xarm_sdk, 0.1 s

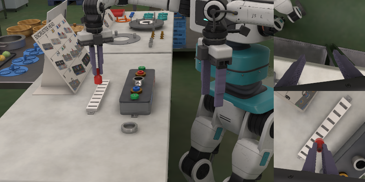R 499 -283 123, 1 -1 -100, -98 18 -2, 14. L 401 250 173, 1 0 -100, 35 94 0, 80. Base. Camera 1121 940 633, -50 -76 -41, -82 57 -4
right.set_servo_cartesian([498.7, -283.3, 123.0, -179.1, -0.2, -100.3])
right.set_gripper_position(93)
left.set_servo_cartesian([400.6, 250.1, 173.2, 179.8, 0.4, 159.5])
left.set_gripper_position(531)
base.move(0.0, 0.0, 0.0)

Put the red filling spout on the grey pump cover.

right.set_servo_cartesian([445.8, -252.4, 136.0, -179.8, 0.0, -100.4])
right.set_gripper_position(53)
